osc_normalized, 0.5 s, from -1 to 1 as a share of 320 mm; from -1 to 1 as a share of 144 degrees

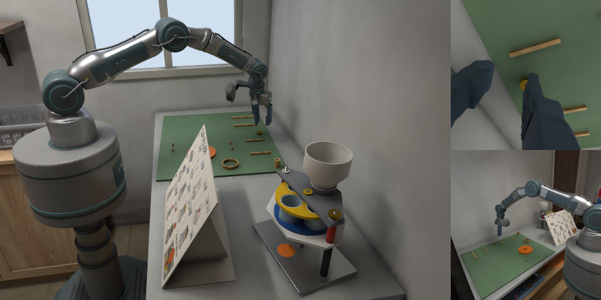R 751 232 109, 10 14 -98, -80 59 0, 39. Base. Camera 414 -1118 733, 12 86 -49, 99 -14 -1

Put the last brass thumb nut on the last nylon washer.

[0.018, 0.162, -0.134, 0.007, -0.004, 0.118, 0.13, 0.000, 0.000, 0.000]
